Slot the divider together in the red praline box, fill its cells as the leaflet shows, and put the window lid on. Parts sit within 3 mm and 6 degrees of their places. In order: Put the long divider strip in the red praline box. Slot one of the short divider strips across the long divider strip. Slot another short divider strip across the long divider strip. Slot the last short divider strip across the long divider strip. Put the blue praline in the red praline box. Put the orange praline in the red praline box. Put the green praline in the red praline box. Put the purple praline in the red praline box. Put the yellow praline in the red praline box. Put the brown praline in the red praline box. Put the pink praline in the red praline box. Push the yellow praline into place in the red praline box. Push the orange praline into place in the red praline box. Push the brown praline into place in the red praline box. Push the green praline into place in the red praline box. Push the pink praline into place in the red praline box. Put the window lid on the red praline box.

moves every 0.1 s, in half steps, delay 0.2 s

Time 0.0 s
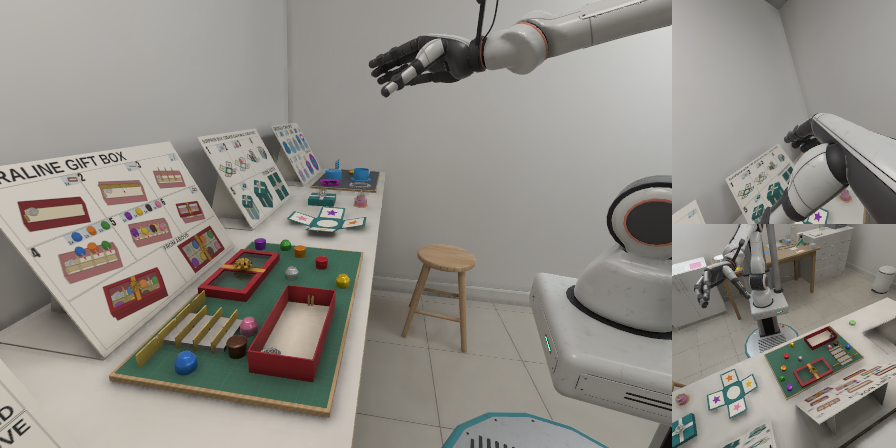C519 R527488461412547511492463593136t521485675i530648677m506649678r482650673l460647646e662463354

hold
B505500500
B518500500
B533500500
B542500500
B540500500
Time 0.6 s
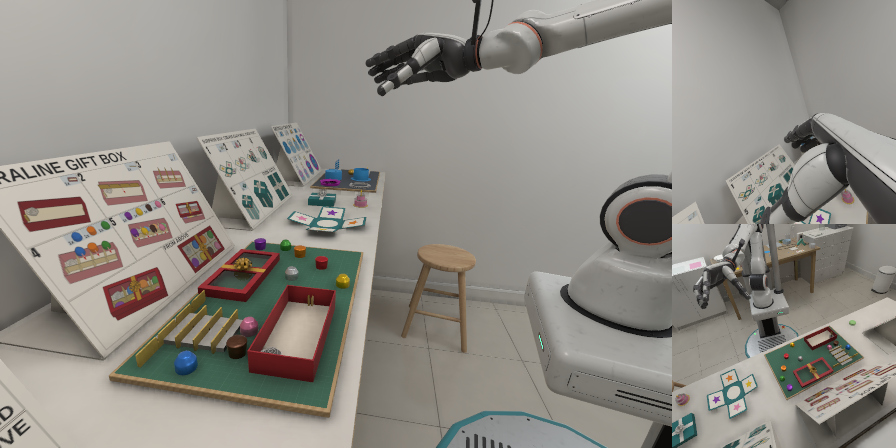C519 R521487463412546511492463593136t521484675i530648677m506649678r482650673l460647646e655463357

B529500500
B513500500
hold
hold
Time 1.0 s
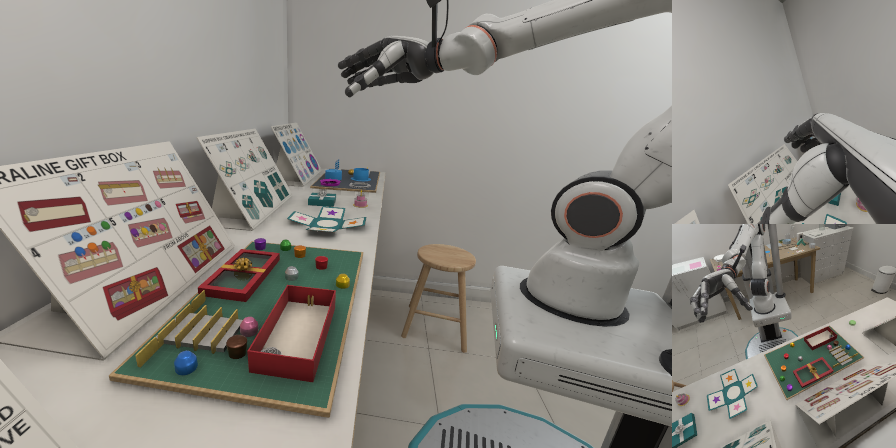C519 R507488468412547511492463593136t521484675i530648677m506649678r482650673l460647646e643463362

hold
hold
hold
hold
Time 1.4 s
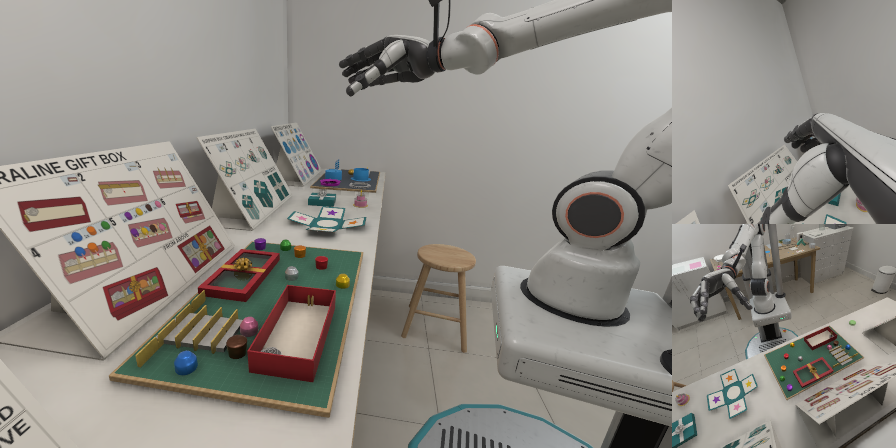C519 R508488468412547511492463593136t521484675i530648677m506649678r482650673l460647646e644463362

hold
Ri499500500m500491500r500498500
Ri496500500m500463493r500472500l501489505
Ri493500499m501429466r501427480l505450508
Ri493500499m503428436r503414438l510415480
Rm503458444r503445427l509425439
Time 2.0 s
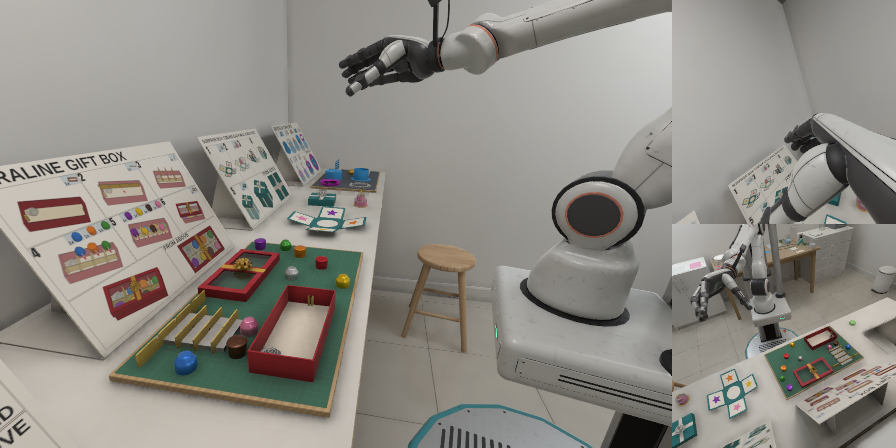C519 R508488468412547511492463593129t521485675i527648677m506621674r482630673l461639650e644463362

Rm502487470r502483452l506465439
Rm500497490r501499485l500496462
Rm500499493r501500497l501501491
Rr500500497l501500497
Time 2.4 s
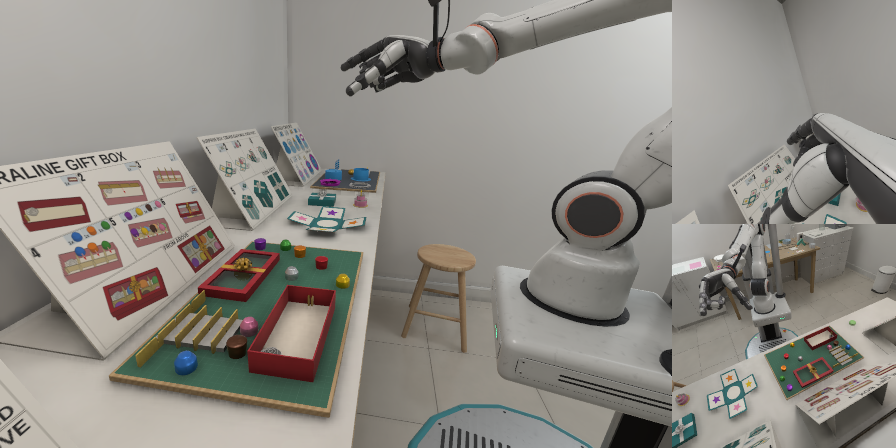C519 R508488468412547511492463593100t521484675i521648676m509563612r485557600l470554593e644463362

Rr500500497l500500498
Rr500500497l500501496
Rr500500497l500501498
Rr500501498l500501499
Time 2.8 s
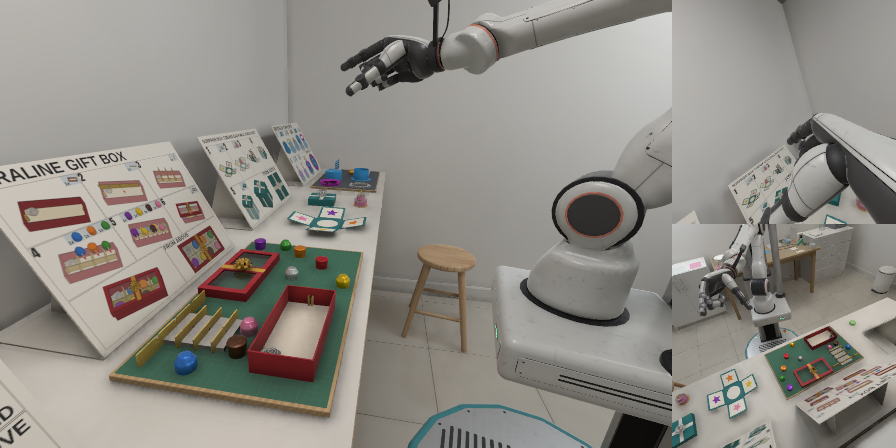C519 R508488468412547511492463593100t521484675i521648676m508562606r486556596l470555585e644463362

hold
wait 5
R479504493501496494500t500504501i500489502
R456508484503492488500t500510501i500483502
R432514472504488481500t500512501i500483501
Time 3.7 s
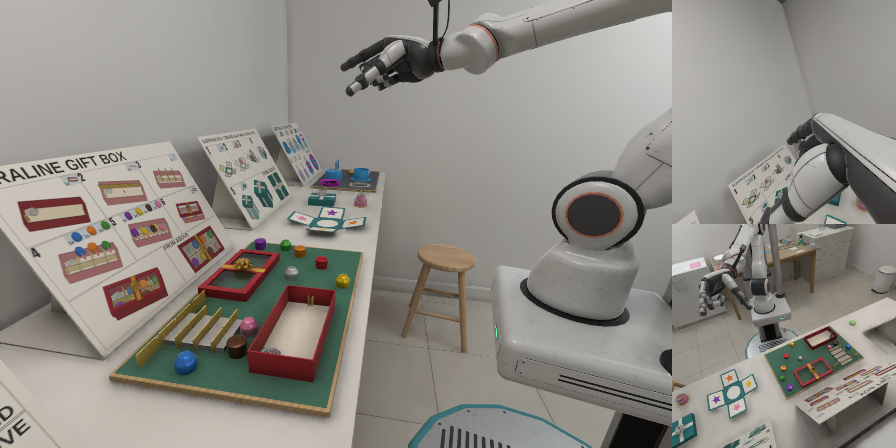C519 R505489467413549509489463592094t522487676i521641677m508562606r486557594l470556585e643462363

R418520463505486477500t500513500i500487500
R410524453506484475500t500512500i500488500
R412526447506482475500t500513500i500487500
R413524439508480475500t500513500i500487500
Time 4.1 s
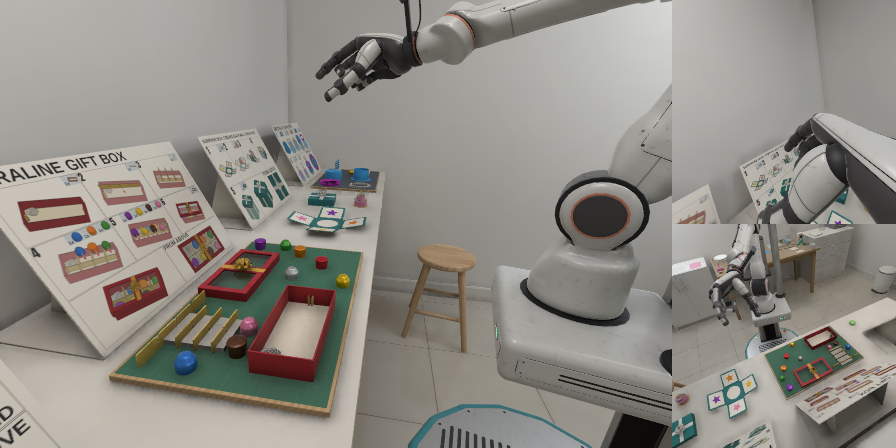C519 R488494458423564503472463589067t522504677i522622678m508562606r486557594l470556585e638457374

R417522434508480475500t500512500i500488500
R420516426510478476500t500511500i500488500
R426514421509478477500t500511500i500488500
R431514417509478477500t500510500i500488500
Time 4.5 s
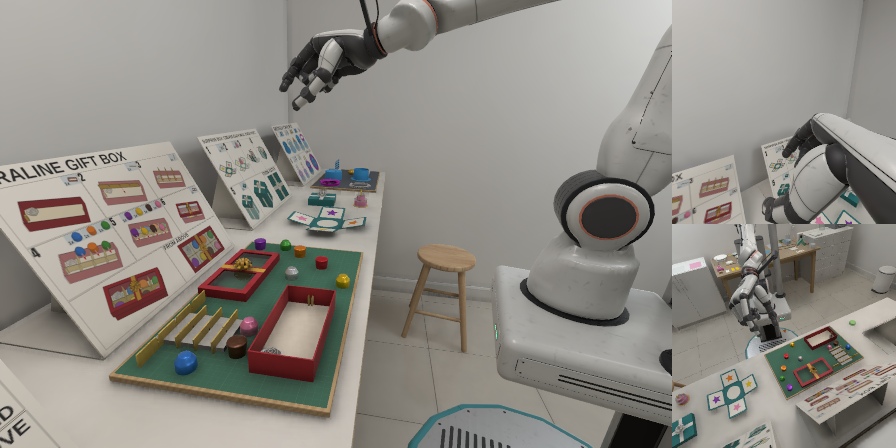C519 R472499445436576497455465582046t522517677i522608678m509562606r486557594l470556585e627454384

R436516414509478477500t500510500i500488500
R440520411509478477500t500510500i500488500
R447526408509478479500t500511500i500488500
R454528405508476481500t500511500i501489500
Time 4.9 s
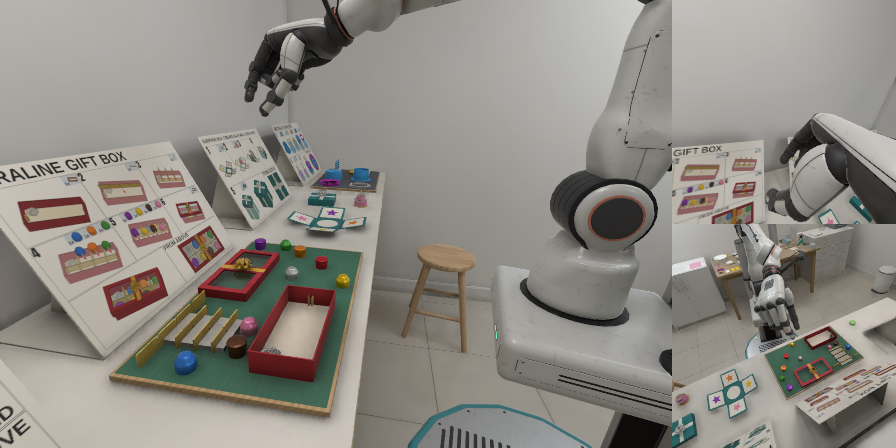C519 R459503426451587495437469571026t522530677i522593678m509562605r486557594l470556585e615453389

R460530407508476481500t500511500i501494500
R466534406508478481500t499511500i500496500
R470540405510478482500t500511500
R476542406510478484500t500507498i501490497m500500498r500500498l501500499
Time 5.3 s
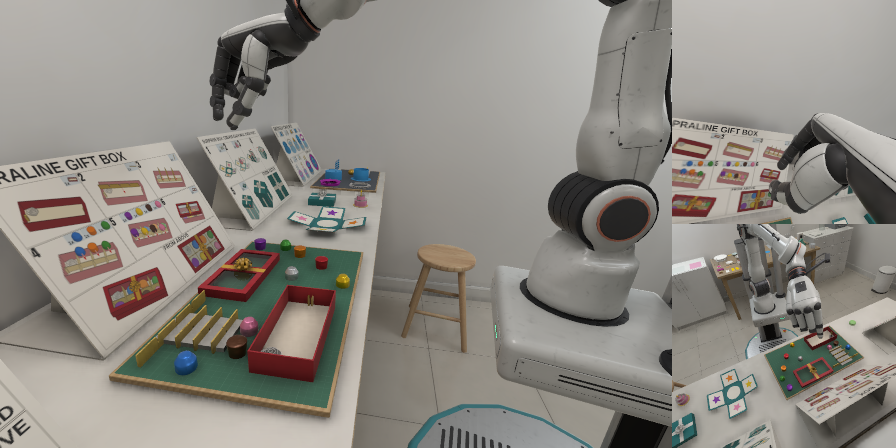C519 R450511405467594495422476557007t521544677i523583678m509562605r486557594l470556585e603454390

R481544405508478483500t500501500i500499500m501500500r500500499l501500500
R486548407508478483500t500502499i500498499m500500501
R490552408507480485500t501513497i502491497m500500498r500500497l500500498
R495552415507482487500t500500501i500503501m499500500r500500501l500499500
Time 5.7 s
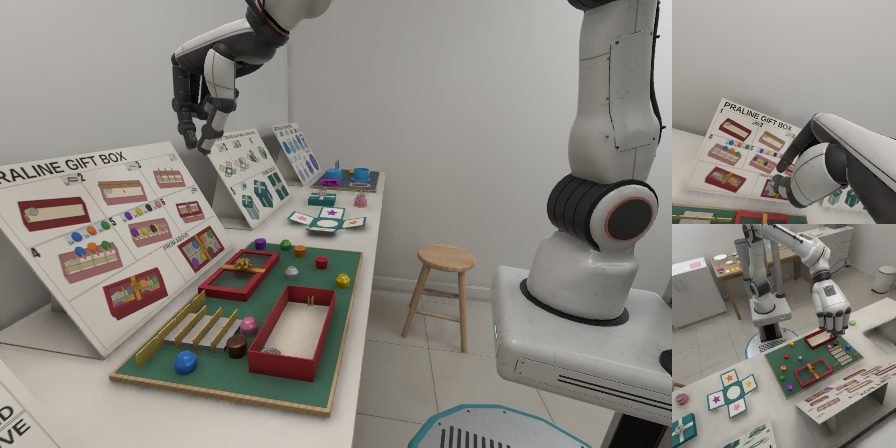C519 R445523382482598499410484540000t522551676i523578677m509562605r486557593l470556584e592456387

R497548421507482487500t500501500i500499500r499500500l500499500
R501536441504486491500t499496502i498507502m500500502r500500502l500500501
R503522462501490494500i499504501
R504508484t500498501
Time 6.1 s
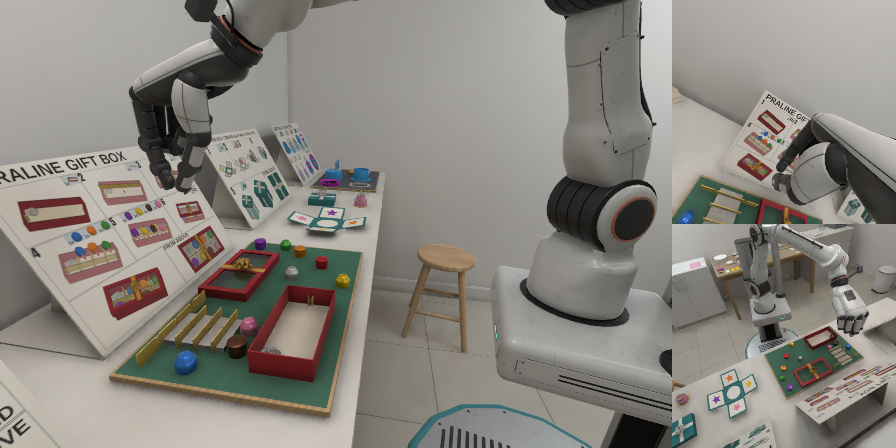C519 R444533368491600503405490530000t522553676i523577677m508562605r486557593l470555584e584459383

R503502497
hold
hold
hold
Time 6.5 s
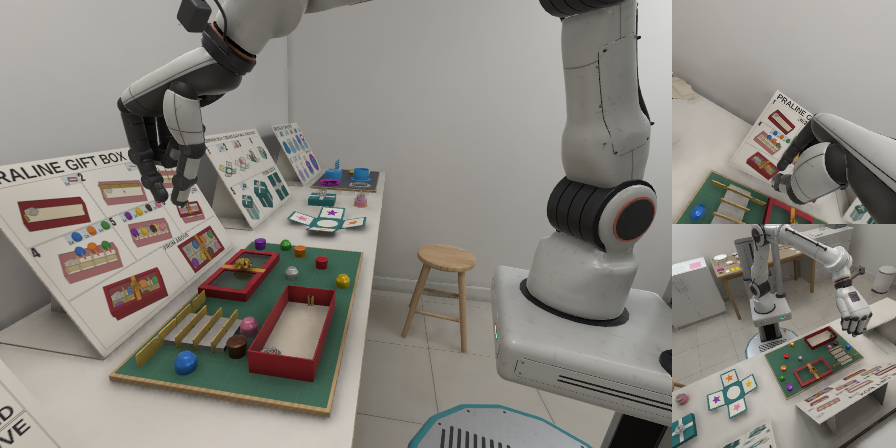C519 R445534365492600502404491527000t521551677i523581678m509562606r486557594l470555584e583459383

hold
R503496503
hold
hold
R504496501
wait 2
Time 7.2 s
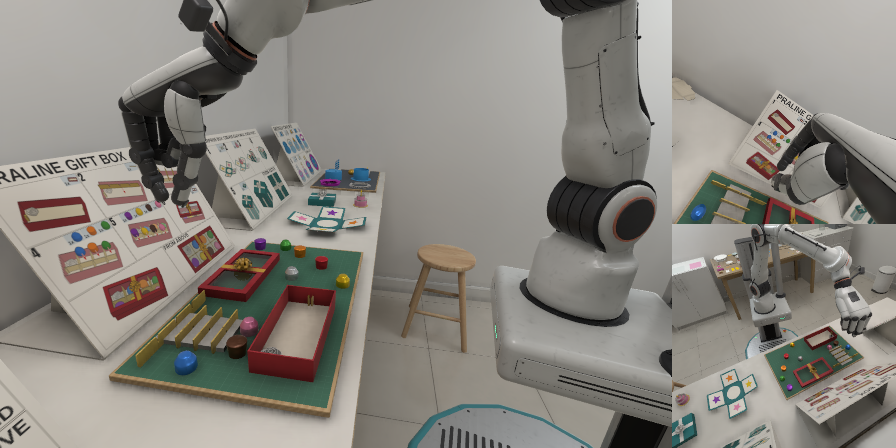C519 R445534365492600502404491527000t521551677i523581678m509562606r486557594l470555584e583459383

R502502502
R502514502e500516500
R504530501e500532500
R504542501e500542500
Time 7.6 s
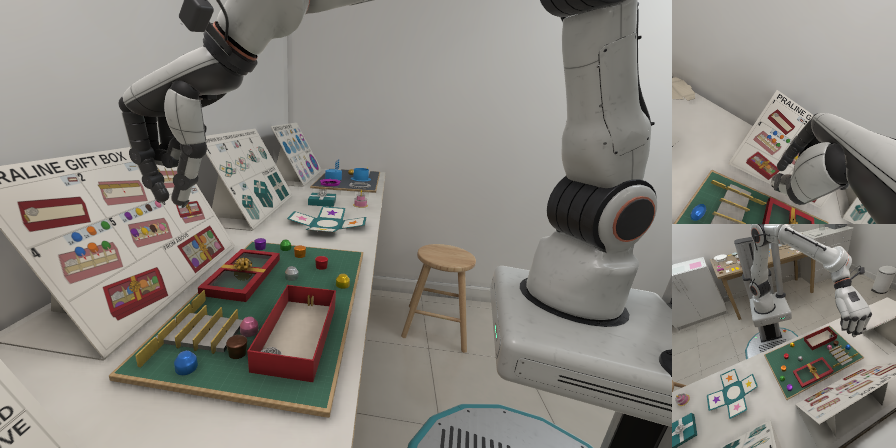C519 R445536366492600502404491527000t521551677i523581678m509562606r486557594l470555584e583460383

R502548500e498542500
R502544502e498542500
R502538500e500540500
R502538500e500540500
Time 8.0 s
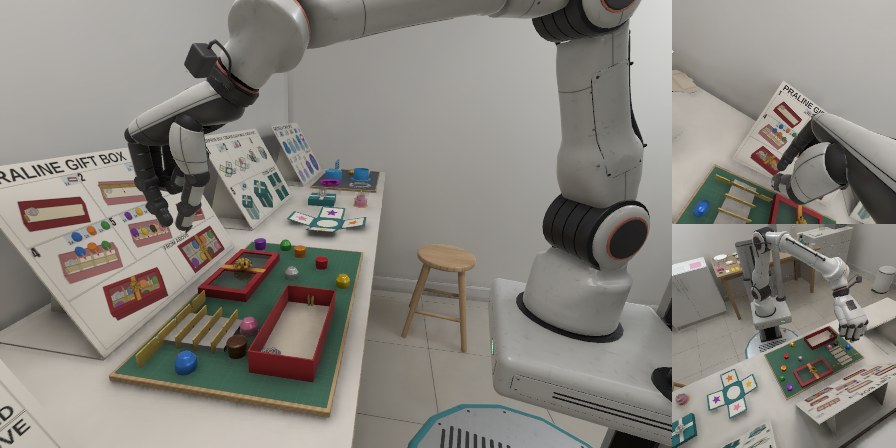C519 R445547366492600502404491527000t521551677i523581678m509562606r486557594l470555584e583469383

R502538500e500540500
R503538503e500540500
R504534501e500540500
R502528500e500540500
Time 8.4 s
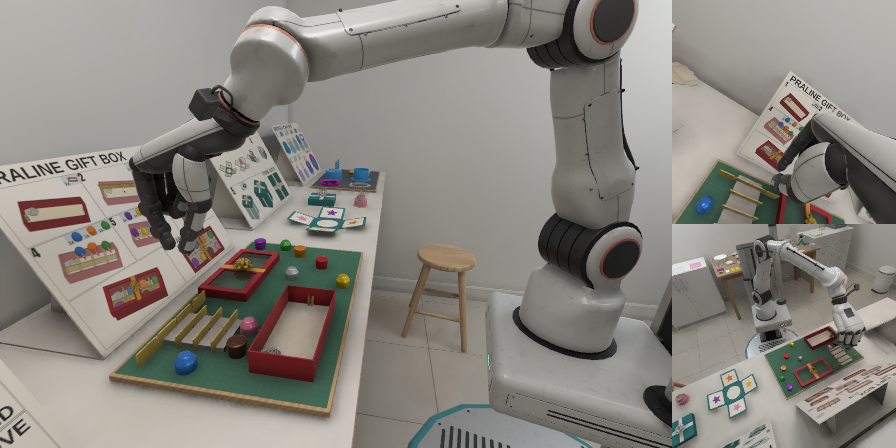C519 R445555365492600502404491527000t521551677i523581678m509562606r486557594l470555584e583478383

R502512500e500530500
hold
hold
hold
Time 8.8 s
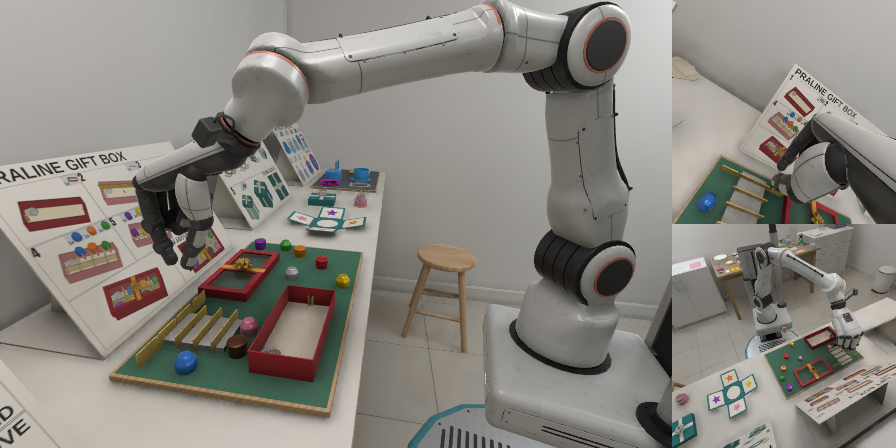C519 R445558365492600502404491527000t521551677i523581678m509562606r486557594l470555584e584484383

hold
R498522502498500498500
R493546505499498494500
R487568505498498491500
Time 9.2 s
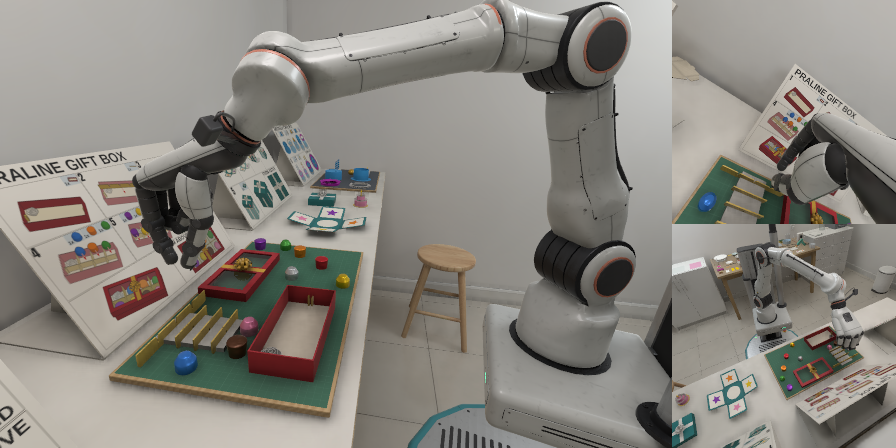C519 R444562365493600502404493527000t521551677i523581678m509562606r486557594l470555584e583484383

R485572505496498491500
R487564505496498491500
R491544502
R498520502
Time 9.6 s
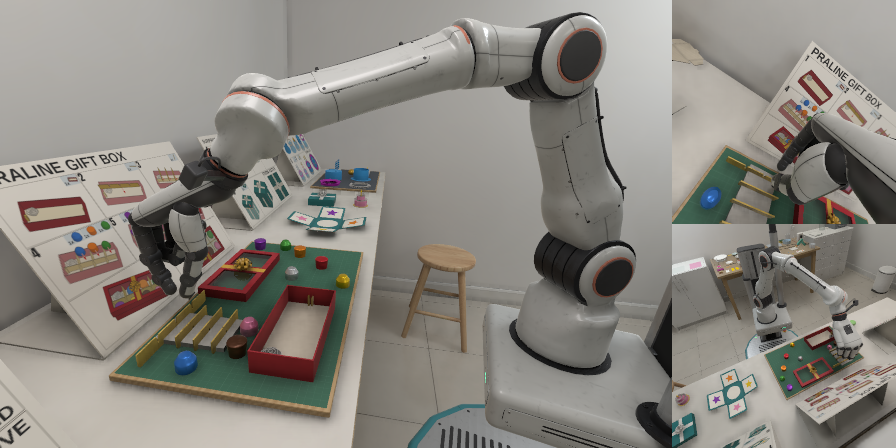C519 R441577366501600499403501526000t521551677i523581678m509562606r486557594l470555584e574488382

R502504502500500500500
hold
hold
R504506501
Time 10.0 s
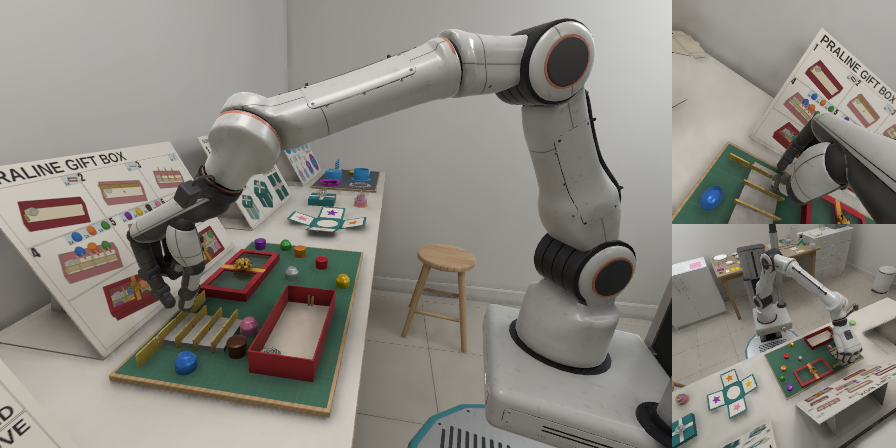C519 R441578366501600499403501526000t521551677i523581678m509562606r486557594l470555584e572489382

R504514501500502500500
R502518500
R502516500
R502514500
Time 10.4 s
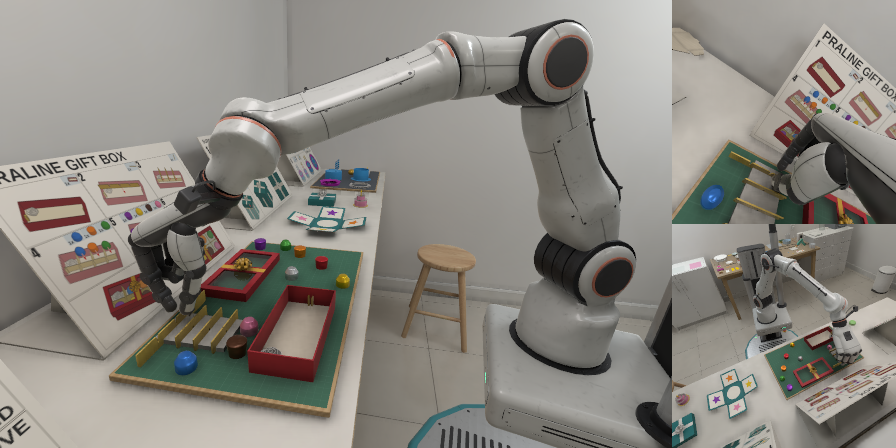C519 R441582366501600499404501527000t521551677i523581678m509562606r486557594l470555584e572489382

R502510500500500502500
R504506501
hold
hold
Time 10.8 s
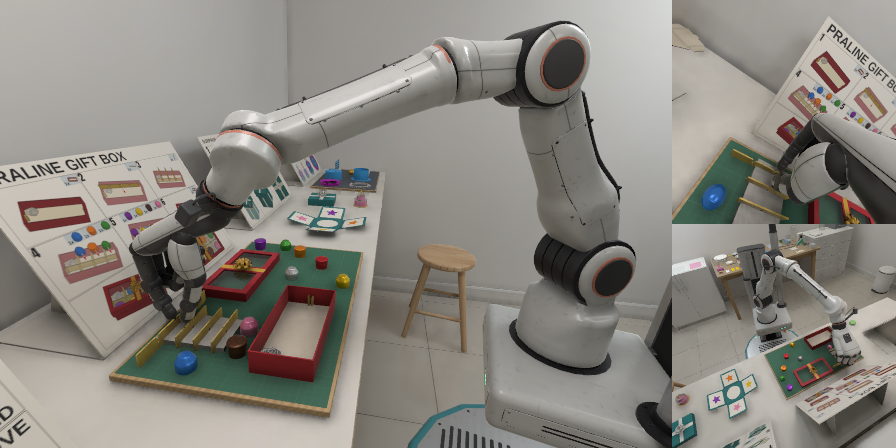C519 R441584366501600499404501527000t521552677i523581678m509562606r486557594l470555584e571490382

Rt500503500i500497500
Rt500506500i501495500
Ri501494500
Rt500507500i501495500
Rt501511496i502489496m500500498r500500499l501500499
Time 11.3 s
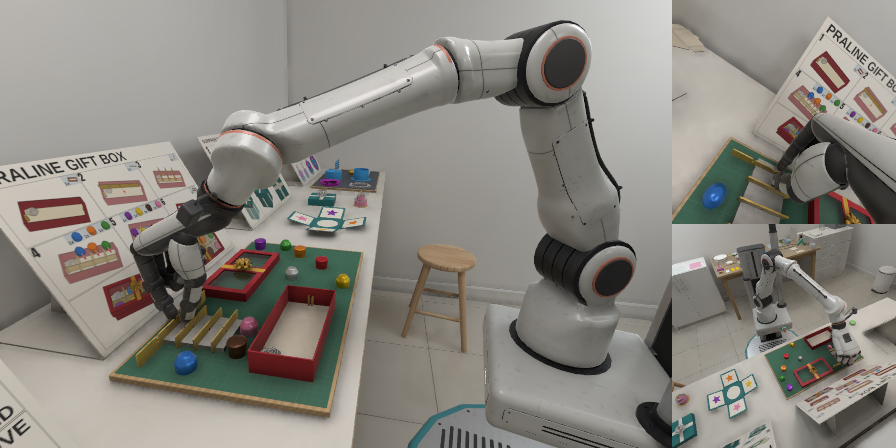C519 R441583366501600499404501527000t521555677i523577679m509562606r486557594l470555584e572490382

Rt503525490i504477490m500499495r500500496l501501497
Rt504536483i506466482l501501496
Rt504536483i506466482m500500495r500500496l501501496
Ri506465483m500500495r500500496l501501496
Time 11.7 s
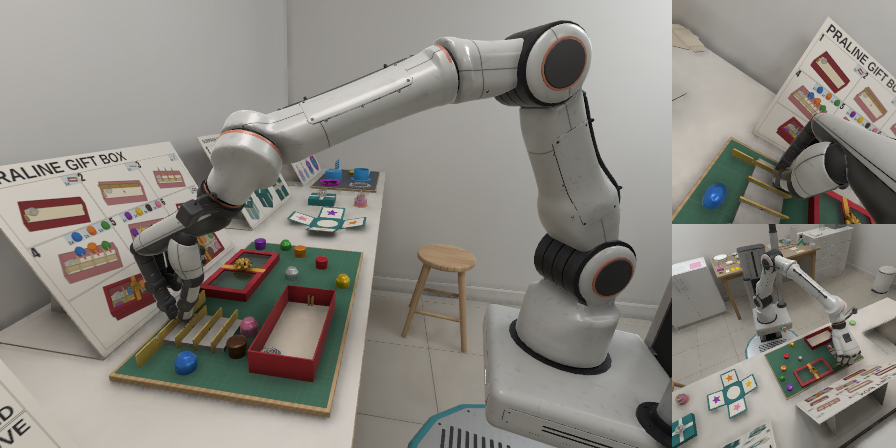C519 R441584366500600499404501527000t521558676i524574678m509561602r486557591l470556581e571490382

R502498500r500500496
R502482500m500500496r500501496l500501497
R506464501t505535484m500500496r500501496l500500497
R524452501500500502500
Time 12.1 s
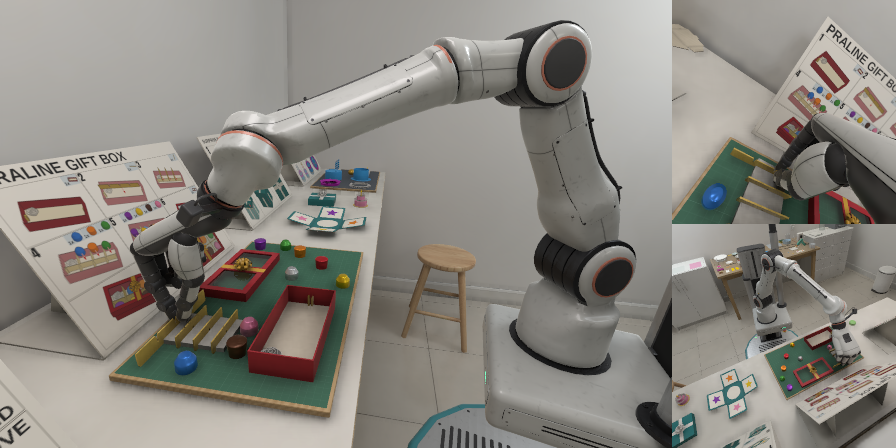C519 R441583366501600499404501527000t521559676i524575678m509561597r486557586l470557578e572489382

R545456500i506465482m500500496r499501496l500501497
R568462497499500504500
R587470497501498506500m500501497r499502498l500501498
R597482498501498506500
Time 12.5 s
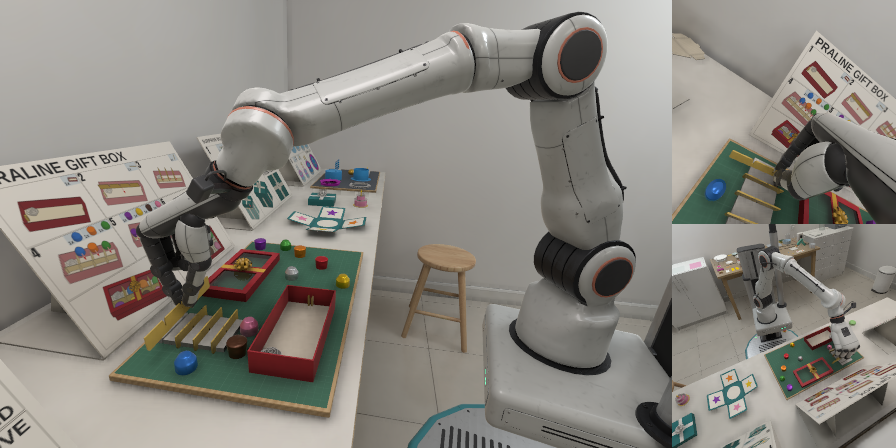C519 R450574366498600499404499527000t521559676i524574678m509562591r486558581l469558574e582484383

R598494500499500504500m500502498r500502499l500501499
R598500500499500504500
R599500498499500504500
R595502499500500502500
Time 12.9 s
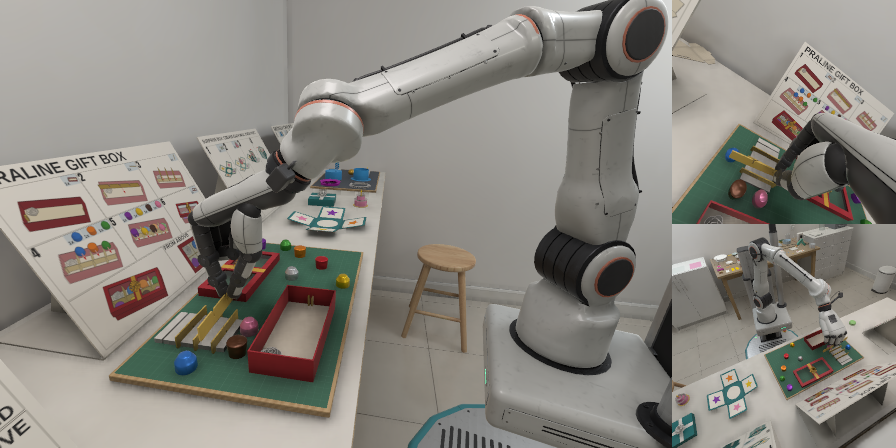C519 R470571365492600499404493526000t521559676i524574678m509564589r486560580l469560572e604479387

R584506499500500502500
R564510500
R541510499
R518506500500498498500
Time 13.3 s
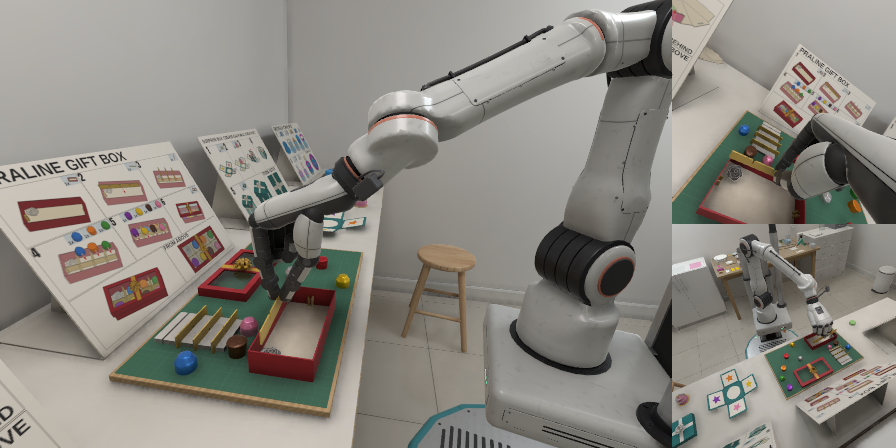C519 R488573365488599499404489526000t521559676i524574678m509564589r486560580l469560572e621478392

hold
R502500500
hold
hold
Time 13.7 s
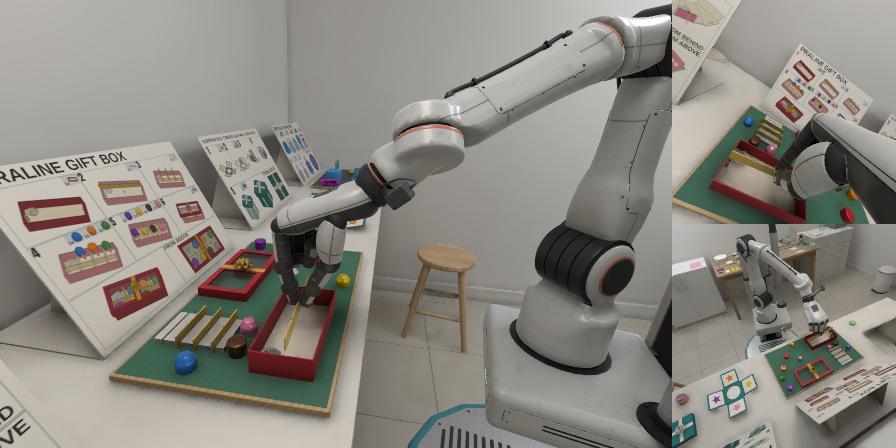C519 R490573365489599499404489526000t521559676i524574678m509564589r486560580l469560572e623478392

hold
hold
R500500502
hold
hold
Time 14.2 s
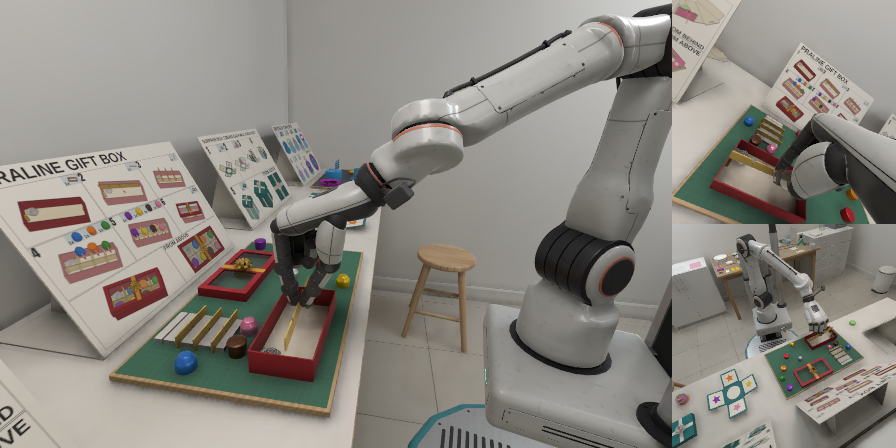C519 R490574365489599499404490526000t521559676i524574678m509564589r486560580l469560572e623478392

hold
R500500502500504500500
R499504504500508500500t506535484r499501499
R499508504500508498500
R500510502500506498500
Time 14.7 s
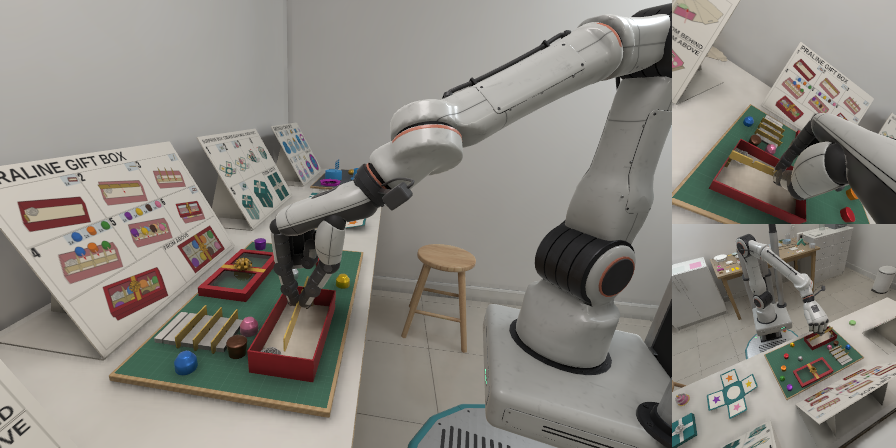C519 R490574365489599499404490528000t521559676i524574678m509564589r486560580l469560572e622478392

R500508500
R502510502
R502510502
R502510502
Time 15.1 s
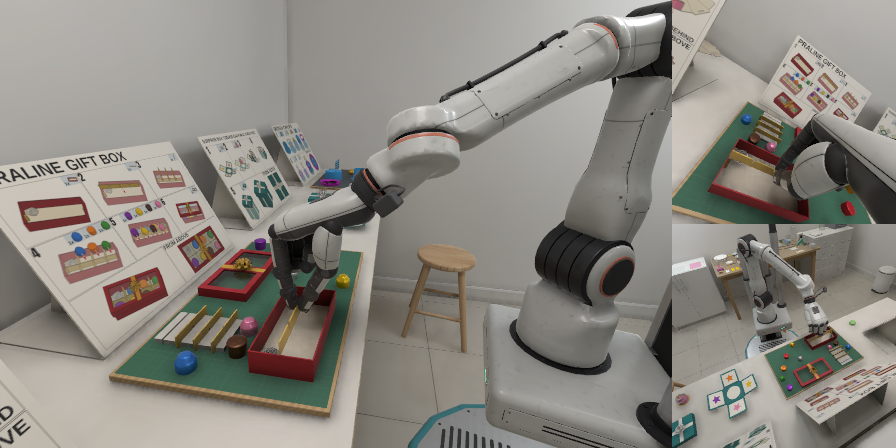C519 R490576365490599500405490531000t521559676i524574678m509564589r485561580l469560572e620478391

R502510500
R502510500
R502510502
R502510502
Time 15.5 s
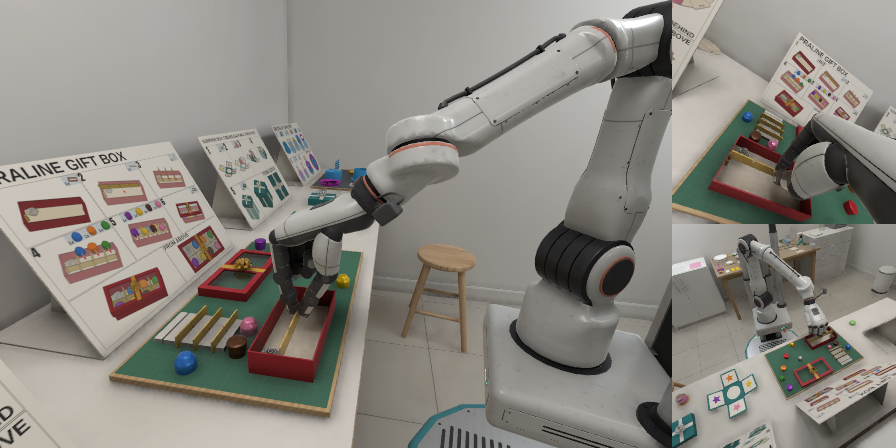C519 R490579365490599500405490531000t521559676i524574678m509564589r485561580l469560572e619478391

R500510502
R500508500
R502508502
R503508503t507535484
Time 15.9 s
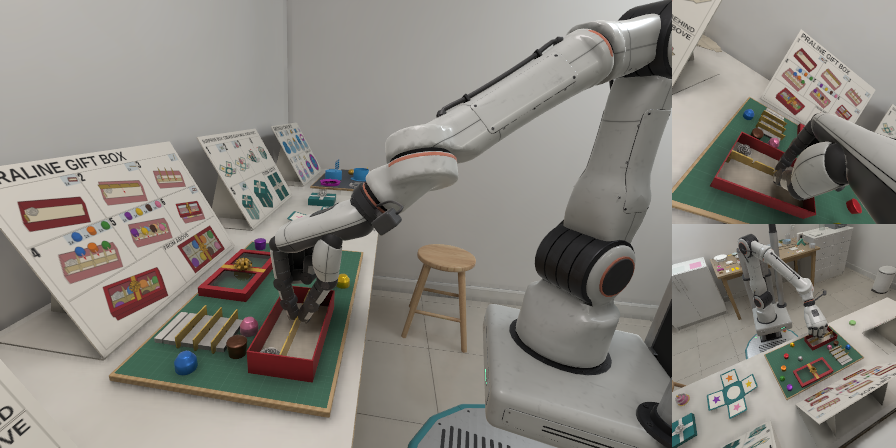C519 R490581365490599500405490531000t521559676i524574678m509564589r485561580l469560572e618478391

R501510504
R502510502
R502508502
R502498502
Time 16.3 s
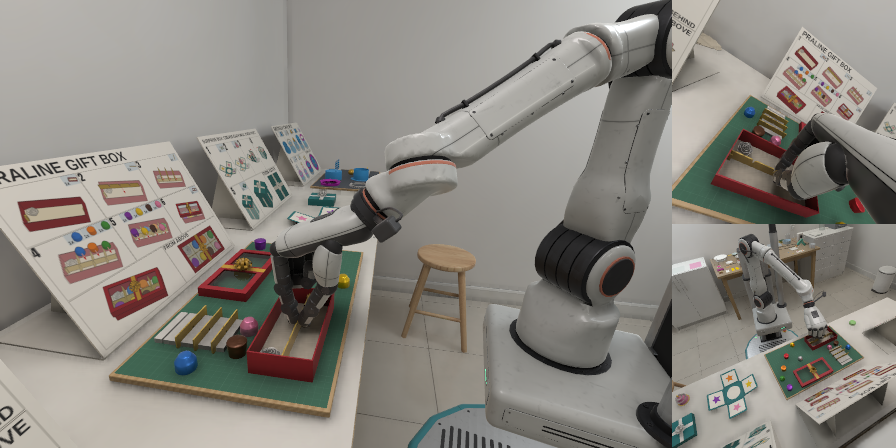C519 R490583366490599500405490531000t522558676i524574678m509564589r485561580l469560572e617478390

hold
hold
R502500500
hold
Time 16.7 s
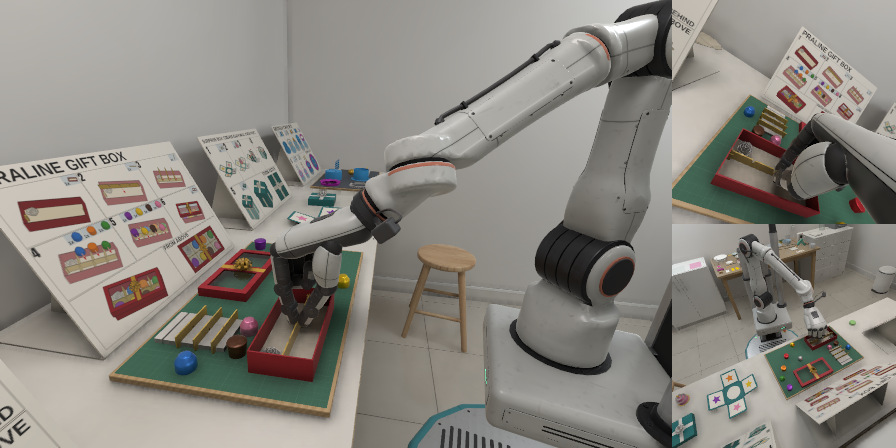C519 R490583366490599500405490531000t522558676i524574678m509564589r485561579l469560572e618478390

hold
Rt505527489i504473487
Rt502509497i501491497
Rt500499500i499500500
Rt500499500i499501500
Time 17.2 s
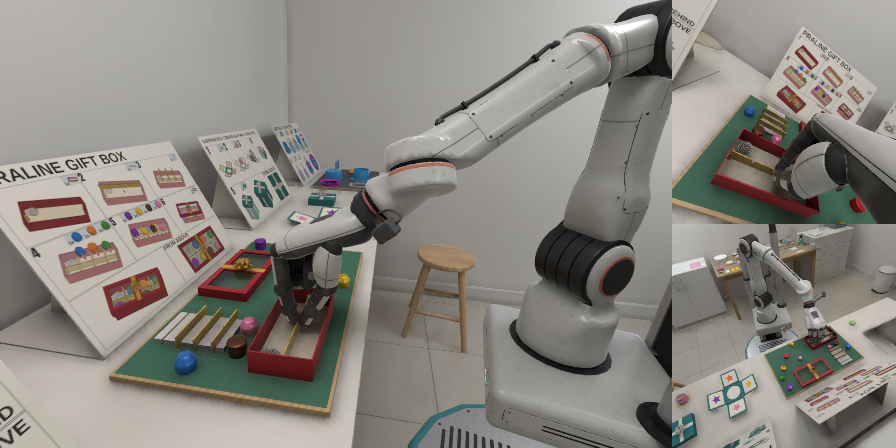C519 R490583366490599500405490531000t522558676i525575678m509564589r485561579l469560572e618478391

Rt500499500i500501500
Rt500498500i500502500
Rt500495499i499506499m500499502r500499502l500499502
Rt500493500i498508499m500500503l500500504
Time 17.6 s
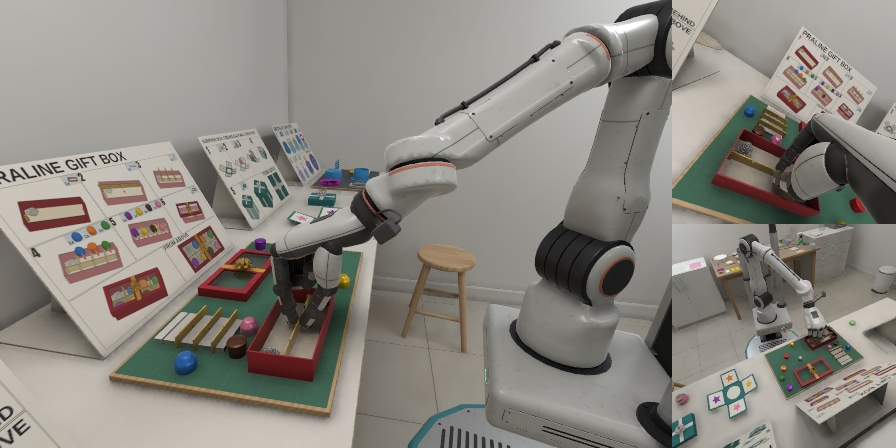C519 R490583366490599500405490531000t521555677i524577679m509564589r485561580l469560572e618478390

Rt500495500i499506500m500498510r500497508l500498505
Rm500499506r500498506l502497508
Rm500499510l501498505
Rm500500507r500500503
